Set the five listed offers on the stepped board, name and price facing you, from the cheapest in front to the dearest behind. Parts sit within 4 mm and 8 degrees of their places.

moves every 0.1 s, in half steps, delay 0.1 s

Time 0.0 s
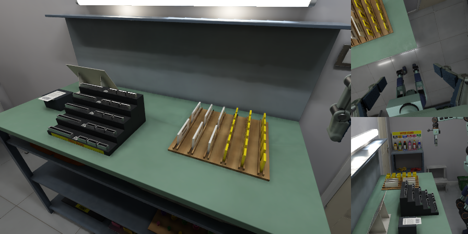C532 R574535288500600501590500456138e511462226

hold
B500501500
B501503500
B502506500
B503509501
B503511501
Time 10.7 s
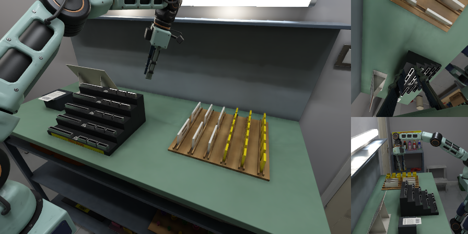C532 R476558431468595504530514406030e438499364

R571526426499464486500
R568530425500466484500e494482489
R570532427502466486500
R567534427502464486500
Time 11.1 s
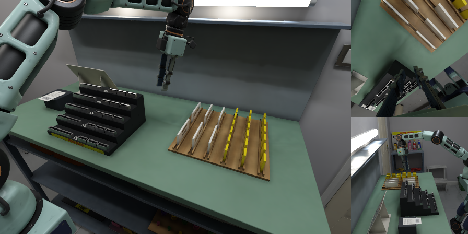C532 R491564414478598497555510417030e439495361

R568538428503464485500
R565542431504466486500
R565544433506466488500
R563554435506464488500
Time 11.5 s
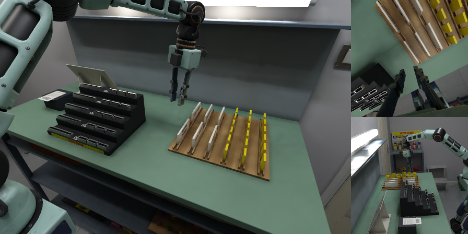C532 R506573398489599496576506435030e440491356

R557560440507466487500e507490487
R546570451507468487500
R537576463505474491500
R521568478503484495500
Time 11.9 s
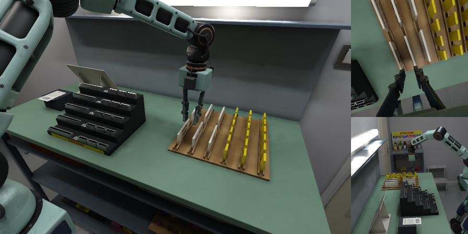C532 R518587386498600499590501456030e442489353

R510548490
R502524499
hold
hold
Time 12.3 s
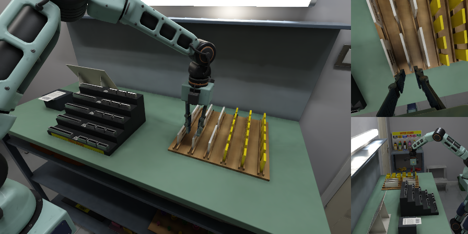C532 R520596384500600500592500460030e446491354

hold
hold
R503518495500498497500
R505536491
R503554495
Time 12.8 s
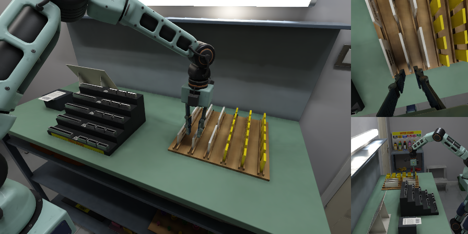C532 R521599383501600500592499461030e446491354

R502562499
R502556499
R500542500
R499526498e502514512
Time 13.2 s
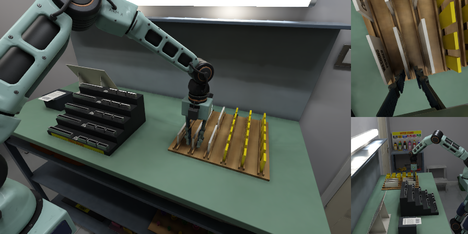C532 R521611383501600500592499461030e449496356

R500516500
R500506500
hold
hold
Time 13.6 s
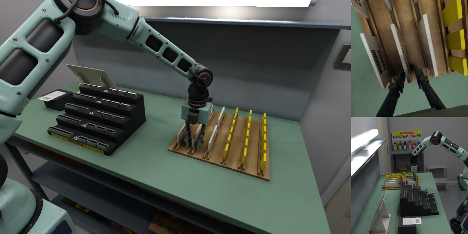C532 R521614383501600500592499461030e449498358

R500500500500500500483
hold
hold
hold
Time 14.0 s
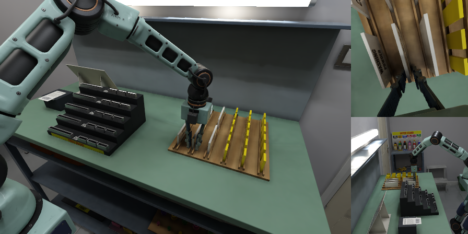C532 R521614383501600500592499461022e449498358

hold
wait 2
R500500497
R496500495
R488500489
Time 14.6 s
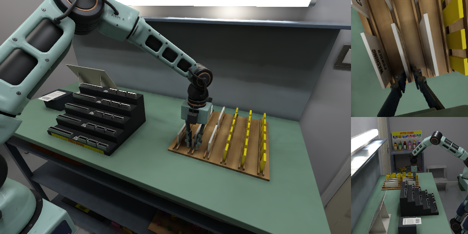C532 R521614383501600500592499461021e449498358

R481500482
R469500474
R463500473
R456500471
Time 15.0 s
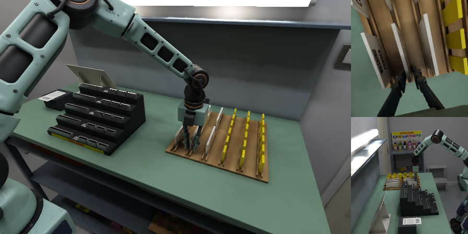C532 R517614380502600501592498461021e447495356

R453500466
R449500464
R447500463
R446500461
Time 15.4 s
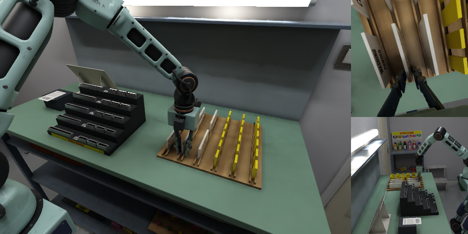C532 R509614373503600501592498461021e442489353

R445500459
R445500459
R446498461
R449498464e474482487
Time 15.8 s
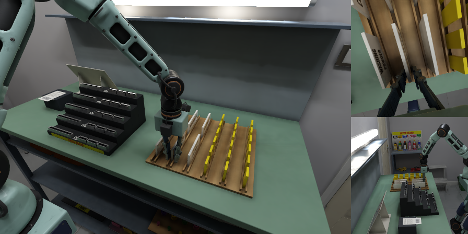C532 R499614366503600501592498461021e437482348

R453498466
R457498468
R462498471
R467498475
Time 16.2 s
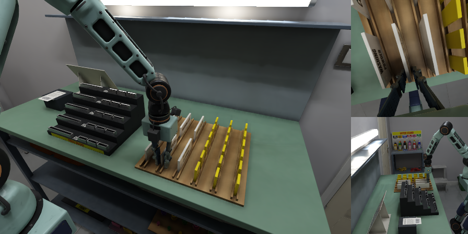C532 R490614359503600501592498461021e433478343

R472498481
R479498486
R484498490497500502500
hold
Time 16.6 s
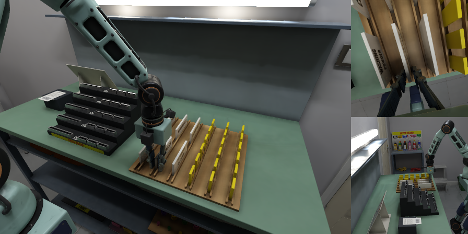C532 R486614356502600501592498461021e431475341

hold
hold
R500500500500500500500
hold
hold
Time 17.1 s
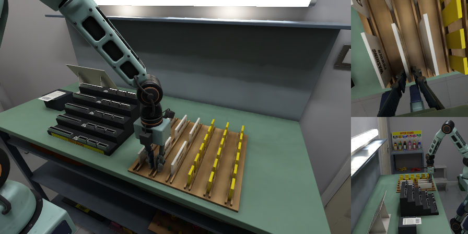C532 R486614356502600501592498461021e431475340

hold
R500500500500500500510
R500500500500500500508
hold
hold
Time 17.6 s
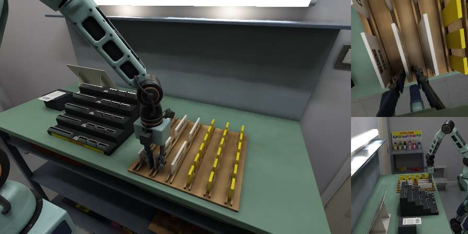C532 R486614356502600501592498461030e431475340

R499492498
R498476497497500502500
R498454497
R500432500500500500500
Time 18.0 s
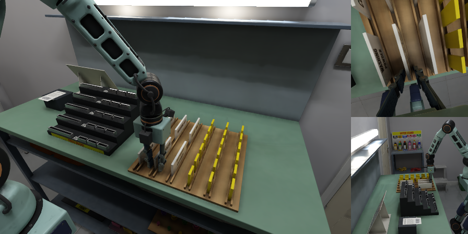C532 R485611356501600500592499461030e430474339

R506418498506496501500
R519418495517490502500
R533426494524484504500
R545436492528482506500
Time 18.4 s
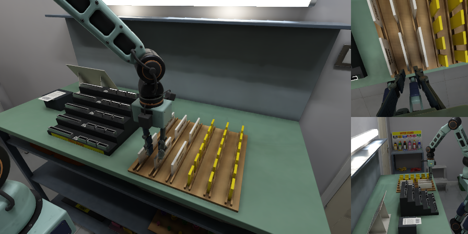C532 R487595355501600506593502464030e425467326

R551446493531482506500
R554454491531482506500
R557458488529480508500
R560462488529480510500
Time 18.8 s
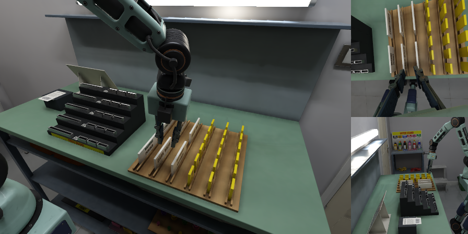C532 R498582353494596527597512479030e431466317

R563464489530482512500
R563466486529482510500
R564468485527482512500
R564470487527482514500e597554510
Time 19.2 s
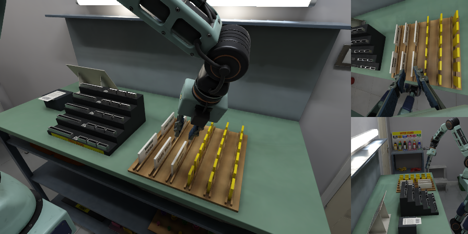C532 R511574350481587545597522497030e447471320

R566470486528482516500e602562500
R564472485527482514500
R566472483527484514500
R569470484521486514500
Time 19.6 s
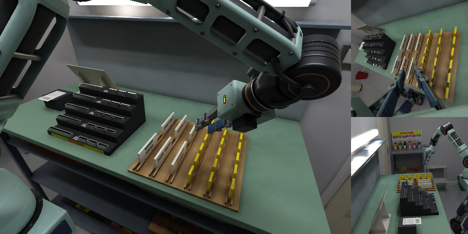C532 R525567347465574558593532516030e469484320

R560472486516490510500e574566449
R541478491509494505500e544540455
R523484494e520518474
R508492501
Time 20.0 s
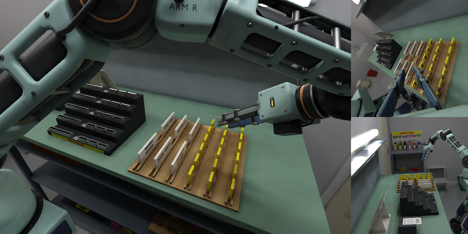C532 R538561343454563562589536529030e484498311

hold
R500502503500502500500
hold
R500500500
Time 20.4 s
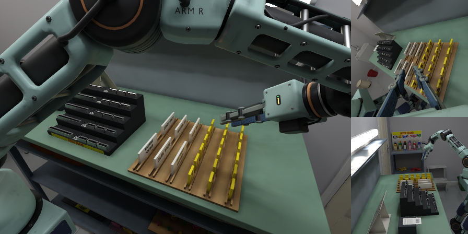C532 R539560343454563563589536529030e485498310

R499502506
R496508518496502498500e490488500
R495516535493506495500e479476506
R495520545487514490500
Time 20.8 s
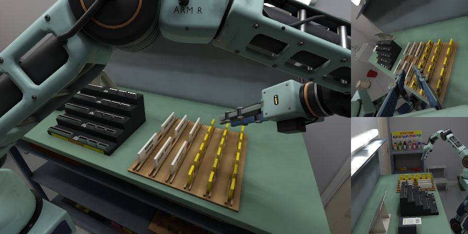C532 R539561345455564562589536527030e484497310

R493524552482518486500
R491526553479520483500
R493528552476522483500
R494530553475522484500
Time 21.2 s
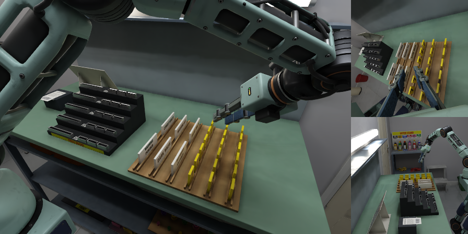C532 R537566356469575559595530512030e475488316

R492530555476522486500
R493532552474522487500
R493534549474522487500
R493536549476520489500
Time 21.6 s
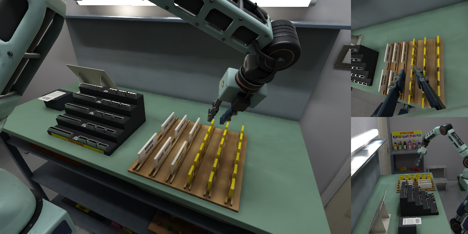C532 R536573368487587548598520491029e463482325

R495540545474520490500
R495544542473522491500
R494548538474522493500
R495554532475520494500
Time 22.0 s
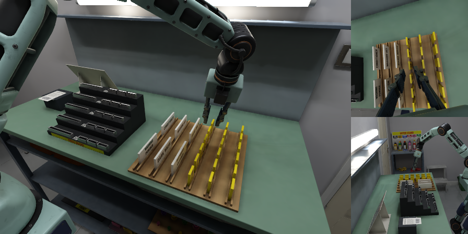C532 R534582378500595531596509472030e455482336

R496554524479516493500e483534559
R498548514489510496500
R499534506
R502518499500500500500
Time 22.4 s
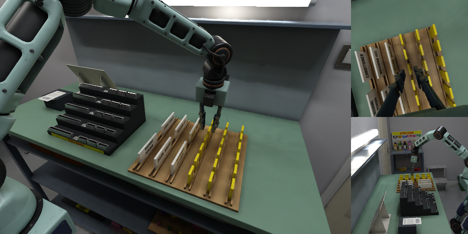C532 R533593384507598516592500461030e452489347

hold
R498500501
hold
R498504501
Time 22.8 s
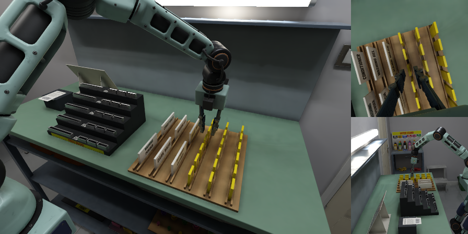C532 R534595383507598516592500461030e453490348

R497518502499500498500
R497534502
R497544502499498498500
R500544500
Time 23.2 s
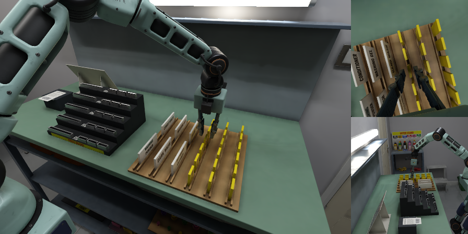C532 R533600384507599515592499461030e453491349

R500532500
R500518500
hold
hold
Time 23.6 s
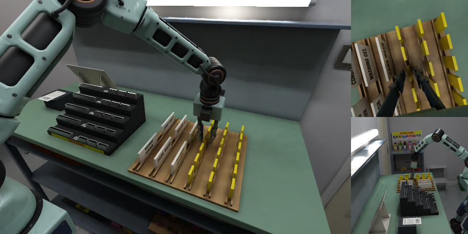C532 R533606384508599515592499461030e455493350

R500500500500500500470
hold
hold
hold
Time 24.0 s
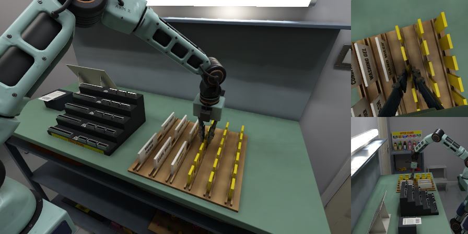C532 R533606384508599515592499461010e455494350

hold
hold
hold
R500484500
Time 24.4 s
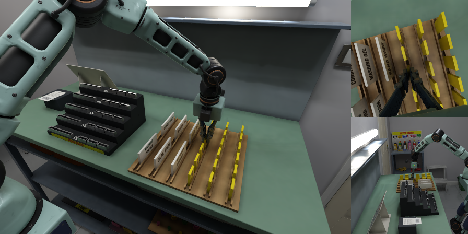C532 R533606384508599515592499461006e455494350

R500466500
R489444499500506500500
R474430500500516500500
R456428499500524500500e437458491
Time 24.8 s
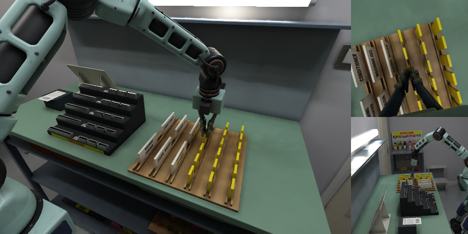C532 R532597384509598516591499458006e452490349

R438440498498532501500e425458493
R426452500498536501500
R422460498498536501500
R418468496498536501500
